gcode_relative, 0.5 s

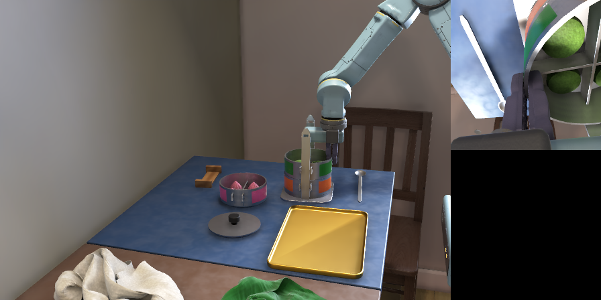R 470 -91 100, 0 0 -100, 99 11 0, 3. Camera 290 1201 566, 34 -89 -32, -94 -34 -4

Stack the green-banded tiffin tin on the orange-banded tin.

G91 G1 X0.0 Y0.0 Z-2.2 A0.0 B0.2 C0.0 S18.2
